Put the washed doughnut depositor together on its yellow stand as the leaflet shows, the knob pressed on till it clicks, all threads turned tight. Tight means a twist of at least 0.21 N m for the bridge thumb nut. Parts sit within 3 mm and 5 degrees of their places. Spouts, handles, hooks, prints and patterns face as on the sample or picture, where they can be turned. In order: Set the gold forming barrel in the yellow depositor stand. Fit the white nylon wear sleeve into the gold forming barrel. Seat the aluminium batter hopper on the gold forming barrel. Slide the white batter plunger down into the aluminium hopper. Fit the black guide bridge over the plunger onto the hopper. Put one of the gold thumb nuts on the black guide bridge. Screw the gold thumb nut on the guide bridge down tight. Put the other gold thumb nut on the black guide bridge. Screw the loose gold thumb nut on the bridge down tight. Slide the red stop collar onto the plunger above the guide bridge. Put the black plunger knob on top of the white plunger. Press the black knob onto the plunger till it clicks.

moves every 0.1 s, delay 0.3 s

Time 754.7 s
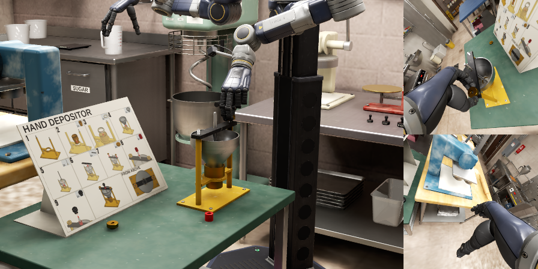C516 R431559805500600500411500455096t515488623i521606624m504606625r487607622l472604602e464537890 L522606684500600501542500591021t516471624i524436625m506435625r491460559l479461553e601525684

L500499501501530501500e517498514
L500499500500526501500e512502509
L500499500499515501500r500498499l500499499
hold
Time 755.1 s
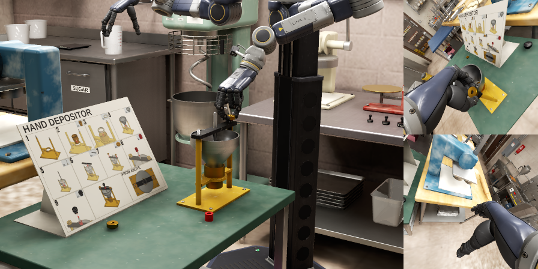C516 R431559805500600500411500455096t515488623i521606624m504606625r487607622l472604602e464537890 L522606683501600501586499552021t516471624i524436625m506435625r490459557l478459551e617523694

hold
L500499501500499500500t500480494i498509497m499508497
L500499501500497500500t500491498i499504499m500504499
L500499501500493500500t500501500i500499500m501500500
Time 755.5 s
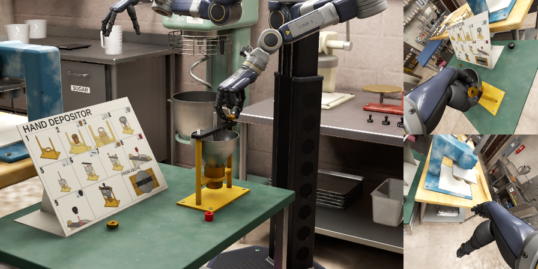C516 R431559805500600500411500455096t515488623i521606624m504606625r487607622l472604602e464537890 L522606683500600500592500540021t516471624i524436625m506435625r490457556l478458551e619524696

L500500501500487500500t501502500i500498500m500498500e499516495
L501500501500474499500t501502500i500497500m500497500e498532490
L501500501500462499500t501503500i500496500m500496500
L501499500500454500500i500496500
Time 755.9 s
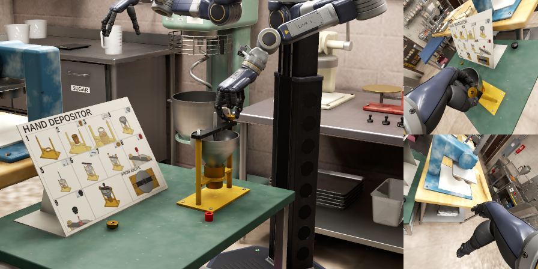C516 R431559805500600500411500455096t515488623i521606624m504606625r487607622l472604602e464537890 L522606683500600500588500547024t515474624i524435625m507434625r490457556l478458551e619525695

L500499500499451500500r500501501l500500501e452524467
L500500500499449500500r500501502l500501501
L501500501500448499500t499501500r500502506l501502505e434517473
L501500502500449499500m500499500r500501505l501503505e435494478
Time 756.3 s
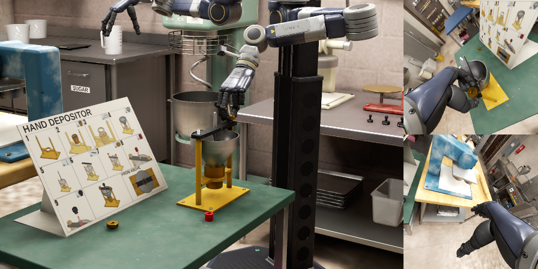C516 R431559805500600500411500455096t515488623i521606624m504606625r487607622l472604602e464537890 L522606683499600501540499592032t516476624i524430625m507430625r490458556l478458551e608542685

L501500502500449499500l501501505e437472486
L502499501500449498500r500500502l500500504e442462494
L502498501500449498500t500498500i500502500m500502500r500500504l500500503e452460500
L501498501500456499500t500496500e466468503
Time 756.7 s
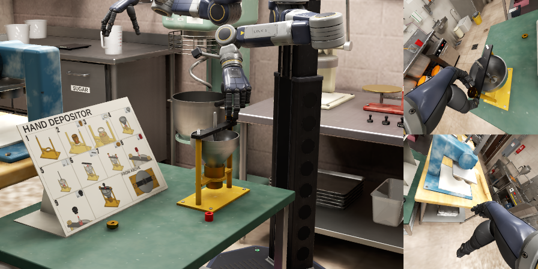C516 R431559805500600500411500455096t515488623i521606624m504606625r487607622l472604602e464537890 L522606683498600500474499597033t515477624i524430625m507429625r490459562l479461556e588544677

L500498501500466500500t500499500i500501500m500501500e478485503
L501499500500480500500t500495500i500505500m500505500
L501500500501494500500
L501500500501505500500t500495500i500504500m500505500
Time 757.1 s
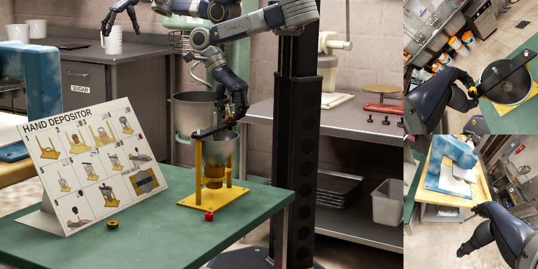C516 R431559805500600500411500455096t515488623i521606624m504606625r487607622l472604602e465537890 L522605683500600499418500558029t515475624i524431625m507431625r490459565l479461559e569529677

L501500501500511500500t500494498i499502499m499502499
L501500501500523500500t501485496i499506498m499505497r500500497l500499498e507498500
L501500500500537500500t501477493i498510497m499509496l501500497e516499500
L501499500500545501500t501479493i499511497r500500497l501499497e526498501
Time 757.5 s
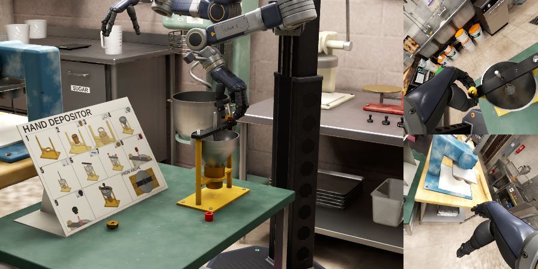C516 R431559805500600500411500455096t515488623i521606624m504606625r487607622l472604602e465537890 L522605683500600500416500555024t516473625i524434626m506435626r490459566l479461559e567528677

L501499500500546501500t501482495i499510498m500508498r500500497l501499498
L501499500500546500500t500486496i499509498m500506498l500500498e538496505
L501499499499547500500t500485496r500500497l500500498
L501500500500547501500l500500498
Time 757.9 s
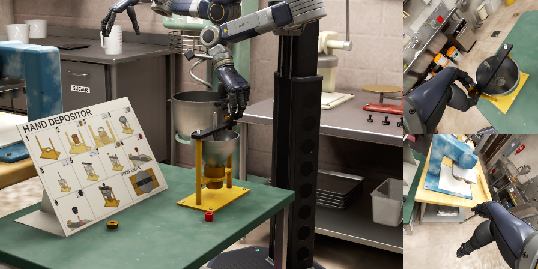C516 R431559805500600500411500455096t515488623i521606624m504606625r487607622l472604602e465537890 L522606684500600501463499593022t516471624i524435625m506435625r490459562l479460556e577527677

L501499500500547500500t501482494m500506497r500499497l500499498e560499520
L500499500500545500500t501480494i499510497m500508497l500499498
L500500500500543501500t501478493i499511497m500509497r499499498l500499498e547499526
L500499500500539501500t501480494i499510497m500508498r499499498e537499524
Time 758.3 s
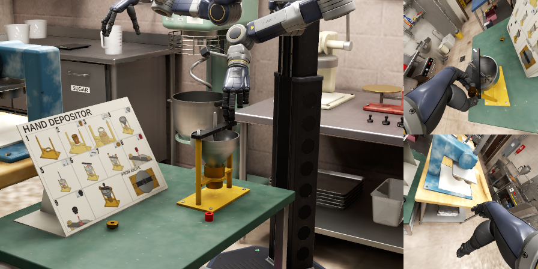C516 R431559805500600500411500455096t515488623i521606624m504606625r487607622l472604602e464537890 L522606684501600501532499595022t515472624i523435626m506436625r491459559l479460553e600525683

L500499501500534501500t501479493i498511496m500508497l500499499e524497519
L500500501500530500500r500499499e516498513
L500499501500526501500t500485496i499507498m501505498r500499499e511502509
L500499501500515501500
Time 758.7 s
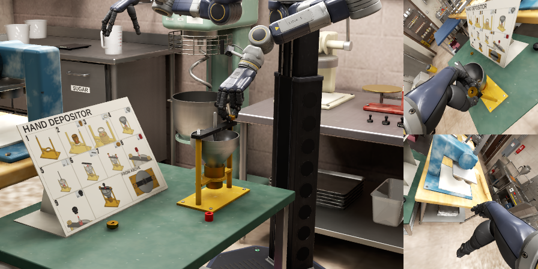C516 R431559805500600500411500455096t515488623i521606624m504606625r487607622l472604602e464537890 L522606683501600501579499561021t515472624i524435625m506436625r490458556l478458551e616524693

Li499508498
L500499501500501500500t500482494i499509497m500506497
Lt501480493i499510497m499508497
Lt500484495i499508498m500505498
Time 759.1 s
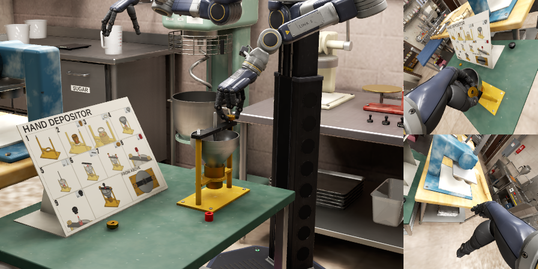C516 R431559805500600500411500455096t515488623i521606624m504606625r487607622l472604602e464537890 L522606683500600500591500541022t515472624i524435625m507436625r490457556l478458551e619524695

Lt500488497i499505499m500504499
L500499501500499500500t500496500i500502500m500501500
L500499501500497500500t500501500i500499500m500499500
L500500501500493500500t500502500i500498500m500498500
L501500501500486500500t500502500i500496500m500496500e503520497
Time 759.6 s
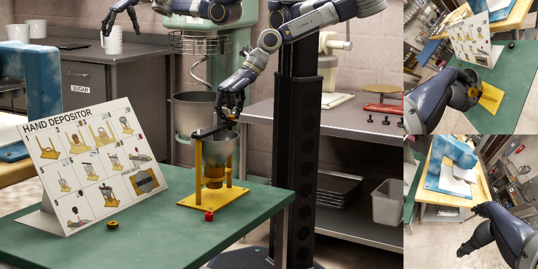C516 R431559805500600500411500455096t515488623i521606624m504606625r487607622l472604602e464537890 L522606683500600501591500541022t515472624i524435625m506435625r490457556l478458551e619524695

L501500501500473500500t500503500i500496500m500496500
L501500500500461500500
L500499500499454500500r500501504l501502502
L500499500499450499500i500499500m500499500r500501503l500501503
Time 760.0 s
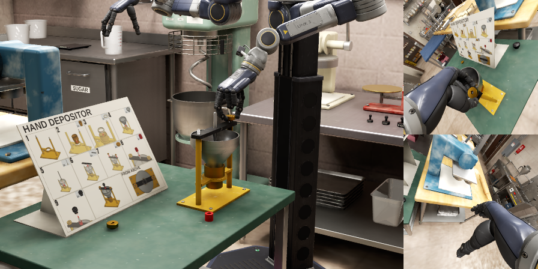C516 R431559805500600500411500455096t515488623i521606624m504606625r487607622l472604602e464537890 L522606684500600501583499555029t514475625i524432625m506432625r490457556l478458551e619532694

L500499500500449499500t501500500r500502506l501502505e439523468
L501500501500449499500m500499500r500501504l500501504e435515474
L501500502500449499500e435493479
L502500502500449499500r500500502l500500502e437471487
